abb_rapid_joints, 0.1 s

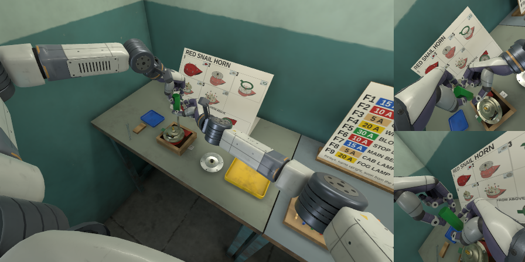R joints 60 -9 -85 56 -3 -14 144, 598 324 164, -4 95 -31, 100 4 0, 23, tips 15 20 124, 15 73 126, 7 43 74, -10 40 66, -22 39 59. L joints 104 65 -113 98 86 -43 14, 598 329 207, 0 1 -100, -93 36 1, 11, tips 15 -28 124, 16 -64 125, 7 -45 63, -10 -42 56, -22 -42 51. Torso joints 773. Base. Head 24 48. Camera 122 32 642, 61 27 -74, 41 -91 0
T_ROB_R: MoveAbsJ [60.0,-9.1,-85.1,56.2,-2.7,-13.6,144.2], vmax, fine, tool0;
T_ROB_R: g_MoveTo 23.1;
T_ROB_R: Set_thumb [15.2,20.2,124.4];
T_ROB_R: Set_index [15.1,73.2,125.5];
T_ROB_R: Set_middle [6.5,43.4,74.1];
T_ROB_R: Set_ring [-9.8,40.0,66.0];
T_ROB_R: Set_little [-21.6,38.7,59.3];
T_ROB_L: MoveAbsJ [103.9,64.9,-113.3,97.6,85.5,-42.8,14.3], vmax, fine, tool0;
T_ROB_L: g_MoveTo 11.1;
T_ROB_L: Set_thumb [15.1,-28.2,124.3];
T_ROB_L: Set_index [15.6,-64.0,125.2];
T_ROB_L: Set_middle [6.8,-44.7,63.0];
T_ROB_L: Set_ring [-10.3,-42.0,55.8];
T_ROB_L: Set_little [-22.1,-42.2,50.8];
Set_torso [772.5];
Set_base [0.0,0.0,0.0];
Set_head [24.0,48.0];

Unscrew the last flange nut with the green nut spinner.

T_ROB_R: MoveAbsJ [59.2,-9.5,-84.6,55.2,-3.6,-12.8,144.1], vmax, fine, tool0;
T_ROB_R: g_MoveTo 22.9;
T_ROB_R: Set_thumb [15.2,20.3,124.4];
T_ROB_R: Set_index [15.0,73.0,125.5];
T_ROB_R: Set_middle [6.5,43.5,74.3];
T_ROB_R: Set_ring [-9.9,40.1,65.4];
T_ROB_R: Set_little [-21.1,39.0,59.3];
T_ROB_L: MoveAbsJ [100.4,63.9,-109.5,102.5,64.9,-51.8,48.6], vmax, fine, tool0;
T_ROB_L: g_MoveTo 0.0;
T_ROB_L: Set_thumb [16.5,-41.0,121.1];
T_ROB_L: Set_index [17.2,-52.2,121.8];
T_ROB_L: Set_middle [6.8,-44.2,63.6];
T_ROB_L: Set_ring [-10.6,-42.2,55.7];
T_ROB_L: Set_little [-21.6,-41.8,51.0];
Set_torso [777.7];
Set_head [23.9,48.0];
